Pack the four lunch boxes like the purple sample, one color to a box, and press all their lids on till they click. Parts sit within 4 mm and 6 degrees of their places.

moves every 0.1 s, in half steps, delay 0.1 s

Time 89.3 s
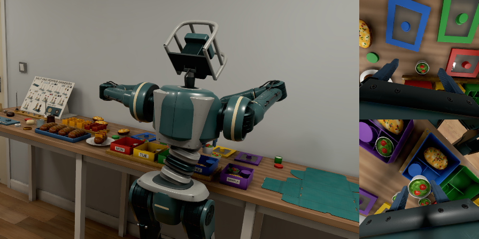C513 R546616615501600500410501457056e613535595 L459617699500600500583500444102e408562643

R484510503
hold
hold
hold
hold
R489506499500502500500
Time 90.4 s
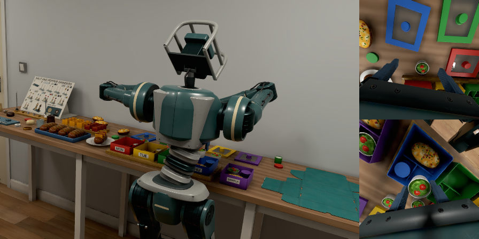C513 R536623615500600500408500460056e604538603 L459617699500600500583500444102e408562643

R500546500
R500546500
R500538500
R500528500
R502518499
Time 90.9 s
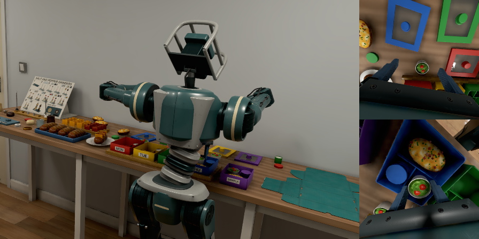C513 R536634615500600500408500460056e603546606 L459616699500600500583500444102e408562643

R502510499
hold
hold
R500500500
hold
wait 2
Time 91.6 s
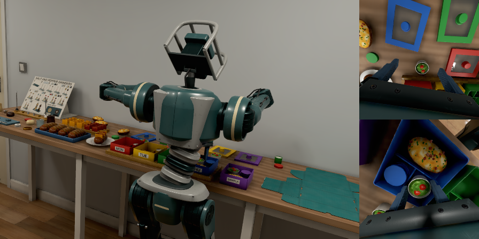C513 R536636615500600501408500460056e602547606 L459617699500600500583500444102e408562643

R500500500500500500510
R500500500500500500504
hold
R500494500 L501488502
R500484500 L501470502
R500470500 L504442507
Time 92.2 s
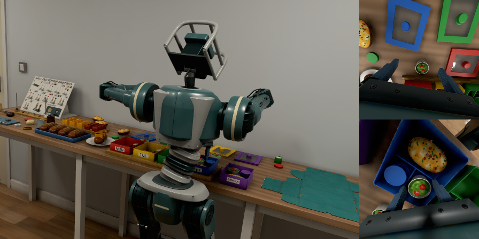C513 R536636615500600501408500460064e602547606 L459616699500600500583500444102e408562643

R502462501498502501500 L506414513
R525462507498506501500 L510396520500502500500
R557464517500512500500 L511390524
R588472524500518500500 L511402524
R611482530500522500500 L511420522
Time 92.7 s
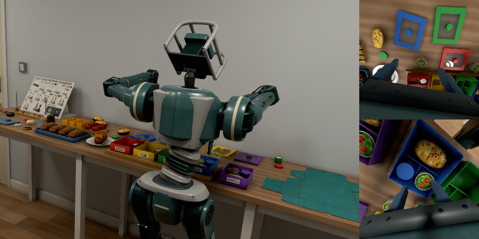C513 R540627616500600500407500463060e609542601 L460596702500600500583500444102e414556647

R621490536499526498500e574494426 L509446518500500500500
R625494536499526498500e564498427 L506468515
R623498535500526500500e556508429 L503488510
R623500535500526500500e546510437 L501496504e502486499
R625504534501526498500 Le496484495
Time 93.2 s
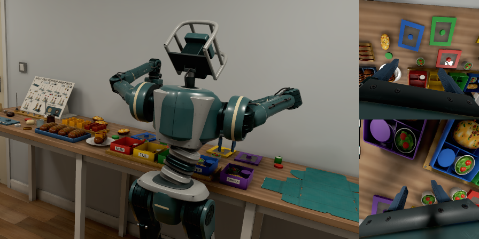C513 R571623625500600500401500485060e628541581 L463579708500600500582500443102e420551651

R623506535501524498500
R623512535500524500500
R623514535500526500500
R622520533499526498500
R621522536501526498500
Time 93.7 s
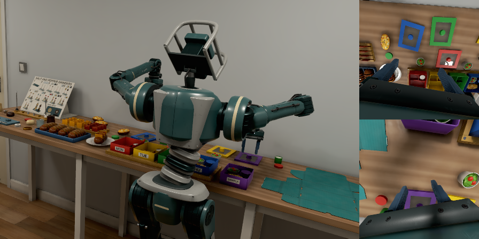C513 R608626634499600500401499511060e635546570 L463579708500600500583500444102e420549651

R616528535501524498500e499520511
R614534533502524499500
R600536529502522499500
R580536525501518498500
R553528518501512498500
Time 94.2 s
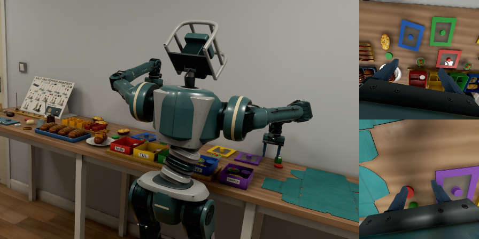C513 R639634642499600500406499534060e635553572 L463579708500600500583500444102e420549651

R531520514499508498500 L500500500
R515510508500504500500
R503504503
hold
R500500500
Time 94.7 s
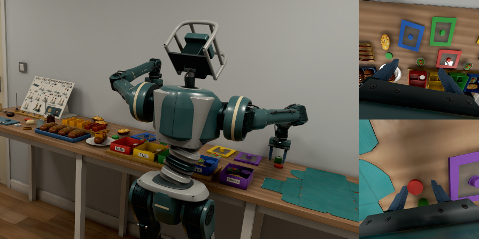C513 R647638645500600500408500540060e634558576 L463579708500600500583500444102e420549651

hold
hold
R513506502
R524512505
R524518505
R516522504
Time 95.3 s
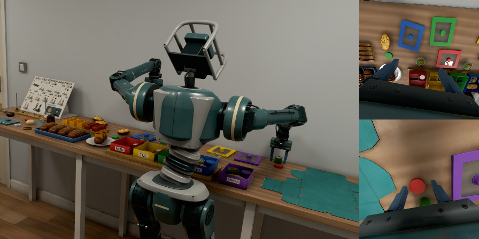C513 R650640646500600500408500540060e633559578 L463579708500600500583500444102e420549651

R507522502
R502522501
R500516500
R500512500
hold
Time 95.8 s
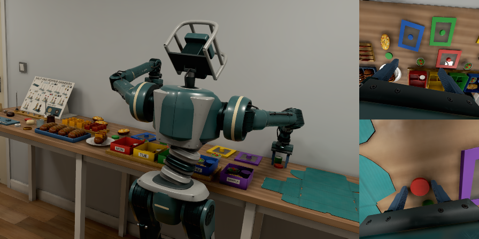C513 R652645646500600500408500540060e632563580 L463579708500600500583500444102e420549651

hold
hold
R500500500500500500477
R500500500
hold
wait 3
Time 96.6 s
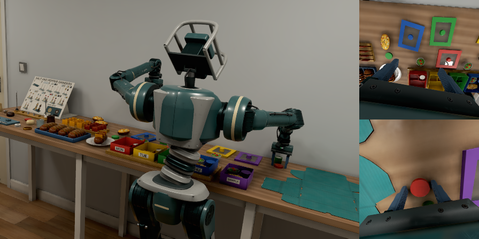C513 R652646646500600500408500540057e632564580 L463579708500600500583500444102e420549651

hold
hold
R501490496500502500500
R503476489500504500500
R514460463500510500500
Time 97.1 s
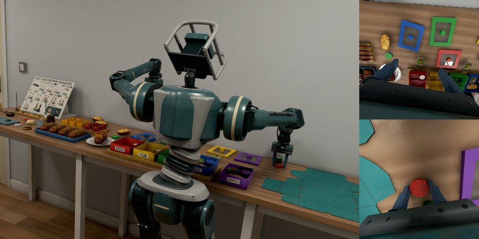C513 R652644646500600500409500541048e632563579 L463579708500600500583500444102e420549651

R526452424500522500500
R536448394500532500500
R540452380500536500500e536464379
R541458376499536502500e526486374
R543464375499536502500e515502375
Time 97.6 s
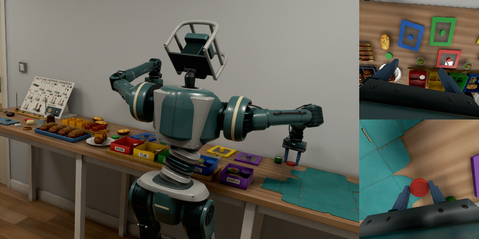C513 R659633625501600501419500559048e641554556 L463579708500600500583500444102e420549651

R544466373498536501500e505514374
R543470371498536501500e494520379
R543476371498536501500
R543480371498536501500
R546486372500536500500
